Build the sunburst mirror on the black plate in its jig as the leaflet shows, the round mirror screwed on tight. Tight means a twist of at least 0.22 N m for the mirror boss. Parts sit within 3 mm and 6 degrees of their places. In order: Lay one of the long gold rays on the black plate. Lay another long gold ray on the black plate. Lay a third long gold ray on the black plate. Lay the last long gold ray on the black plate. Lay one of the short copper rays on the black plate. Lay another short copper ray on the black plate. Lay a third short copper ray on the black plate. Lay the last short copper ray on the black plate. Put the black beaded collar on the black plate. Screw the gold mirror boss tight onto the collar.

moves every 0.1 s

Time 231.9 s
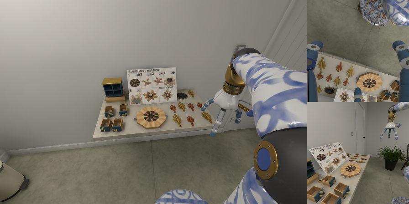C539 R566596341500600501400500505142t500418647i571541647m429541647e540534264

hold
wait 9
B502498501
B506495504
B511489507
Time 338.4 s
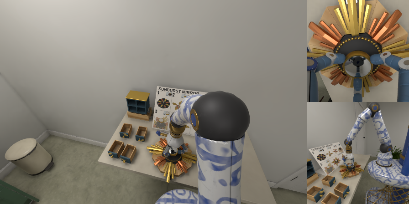C539 R526663346499600499584501555052t500465640i530517637m471516636e527542292

R500501501501561499500
R500500501500562499500
R500500501500562499500t500508497m507495499
R500501501500561499500
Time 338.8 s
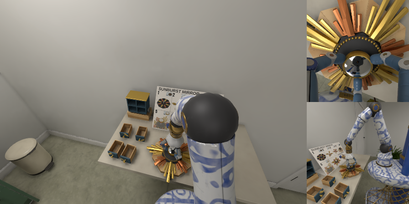C539 R526663346500600500595500468052t500465640i530517637m471516637e523542291

R500501501500557499500
R500501501500536499500
R501501501500514499500
hold
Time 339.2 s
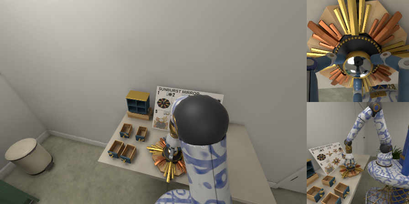C539 R526664346500600499564500423052t500465640i530517637m471516637e519543291

hold
R501500501501498500500t500508496i494494497m506496498
R501500501501495500500t500502499i498498499m502499499
R501501501500486500500t500499501i500500501m500500501
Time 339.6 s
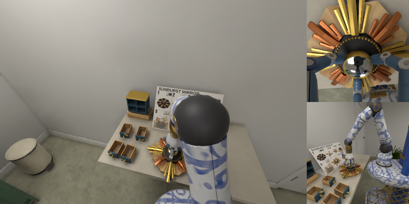C539 R526663346499600500566500425053t500465639i530518637m470516637e520543291

R500501501500475500500i501500502m499501502
R500500500500459500500t500498503i502500503m499501503
R500500500500446500500t500497504i502501504m499501504
R500500500500440500500t500498503i502501504m499501504
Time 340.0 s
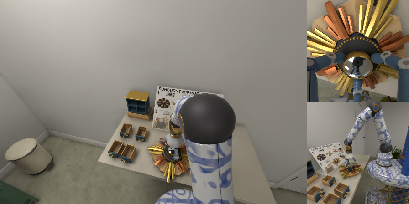C539 R526664346500600500595500470058t500463642i532519640m468518640e523542291

R500500500500438501500t500499502i501501502
R500500500499438501500t500499500i501500501m499501501
R500500500499439501500t500499499i501500500m499501500
R500500500500439501500t500498499i502501500
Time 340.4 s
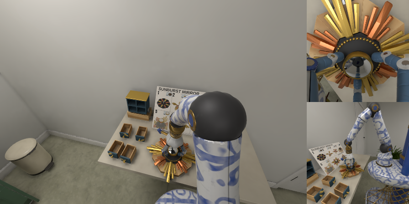C539 R526664346500600499583500556061t500461644i533519643m467519643e527542292

R500499500500439501500m499501500
R500499500500439501500t500499499m499501500
R500500500500439501500
R500500500500439501500
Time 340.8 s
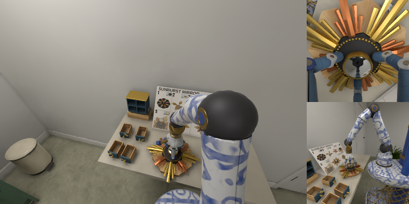C539 R526664346500600500508500600064t500460643i535520643m466520643e532541292

R500500500500439501500
R500500500500439500500
R500500500500439500500
R500500500500439501500
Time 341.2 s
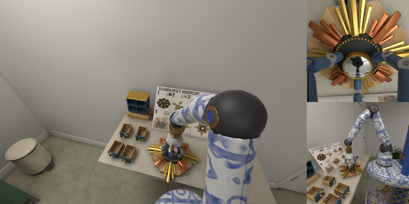C539 R526664346500600500427500569064t500460642i535520643m465520643e536541293

R500500500500439501500
R500500500500439500500
R500500500500439500500
R500499500500439501500
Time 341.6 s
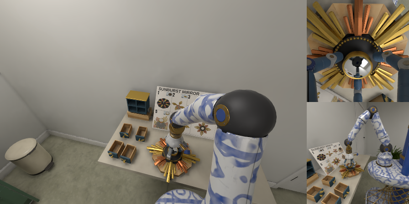C539 R526664346500600500401500487064t500460642i535520643m465520643e541542293

R500499500500438501500
R500500500500438501500
R500500500500439501500e509502502
R500500500500439501500
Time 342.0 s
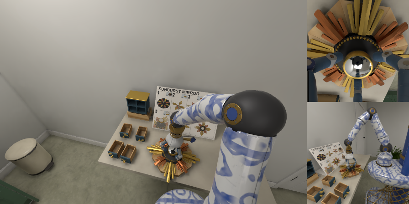C539 R526664346500600499449499414064t500460642i535520643m465520643e546543294

R499499499501443501500
R500499500501464500500
R500500500500486500500
R500500500500498500500
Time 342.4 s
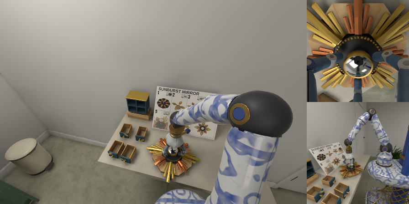C539 R526664346500600500502500400064t500460642i535520643m465520643e549543295

hold
Rt500502498i498499497m502499497
R500500500500502500500t500506493i496497494m504498494
R500500500500504500500
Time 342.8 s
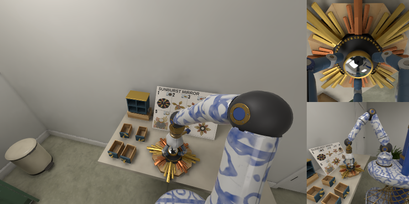C539 R526664346500600500501500400060t500462640i533519640m467519640e549543294

R500500500500513500500i496498494m504498494
R500500500500524500500t500501500i501500501m504498495
R500500500500540500500t500500504i496498500m503498500
R500500500500553499500t500504503i492496499m506496500
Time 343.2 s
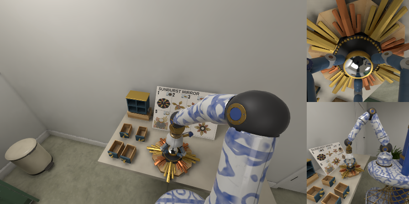C539 R526664346500600500466500406055t500464637i532518638m471518635e547543294

R500500500499560499500t500507501i487493496m508494500
R500500500499561499500t500508498i489494496m508494498
R500500500500561499500t500509495i488494494m509494495
R500500500500562499500
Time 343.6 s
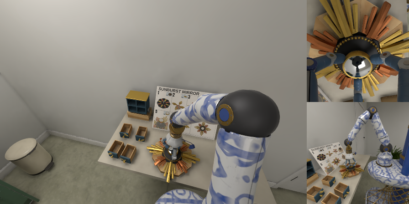C539 R526664346500600500406500466052t500465640i530517638m471516636e541542293

R500500500500562500500t500509495i489494494
R501500500500561500500i490494495
R501499499499561499500
R500499499499561499500
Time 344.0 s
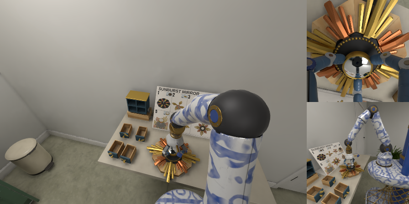C539 R526664346500600500415500552052t500465638i529517637m471516635e537542293

R500499500500561499500
R500499499500561499500
R500499499500562499500
R500499499500562499500
